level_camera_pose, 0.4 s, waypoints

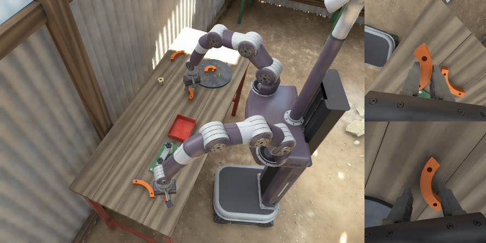R 50 1303 1170, 0 100 0, -95 0 -32, 50. L -81 1217 453, 1 100 -1, -100 1 -8, 23. Base. Camera 2161, -1 81 58, 100 1 0
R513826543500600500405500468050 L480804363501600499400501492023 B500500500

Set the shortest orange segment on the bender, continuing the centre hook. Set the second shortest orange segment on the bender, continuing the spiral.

R512830543499600501405500468050 L480804363501600499400501492013
